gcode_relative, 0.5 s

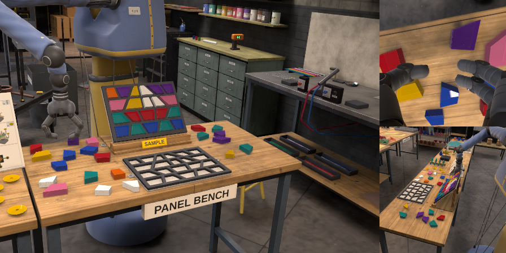R 424 -614 51, 1 1 -100, 46 89 1, 46, tips 0 -35 158, 15 34 160, -15 34 160. Base. Camera 1917 -1291 693, -68 65 -34, 68 74 6

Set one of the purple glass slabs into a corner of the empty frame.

G91 G1 X-24.5 Y44.9 Z-3.9 A-0.1 B-0.4 C0.0 S46.3
